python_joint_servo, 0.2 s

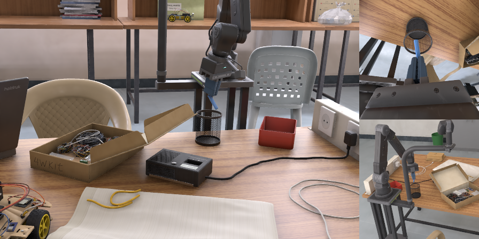R joints 9 13 136 -14 41 147, 255 -118 923, -18 -13 -97, 57 -82 1, 2. Camera 1523 -513 1249, -93 22 -31, 22 98 3
arm.servo_j([0.157, 0.229, 2.372, -0.246, 0.714, 2.574])
arm.gripper.move(0.002)

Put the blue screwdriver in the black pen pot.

arm.servo_j([0.159, 0.262, 2.381, -0.259, 0.675, 2.589])
arm.gripper.move(0.000)
